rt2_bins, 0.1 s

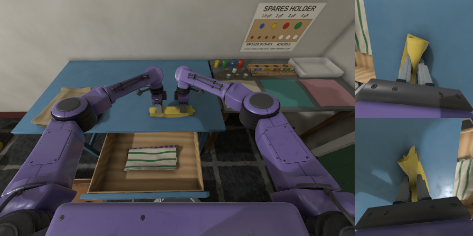R 586 -28 825, -15 3 -99, -99 0 15, 17. L 585 99 824, -16 -3 -99, 99 0 -16, 17. Base. Head 0 55. Camera 122 0 1400, 57 0 -82, 0 -100 0

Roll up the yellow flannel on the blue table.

0 128 128 128 128 128 128 209 128 128 128 128 128 128 208 128 128 128 128 128
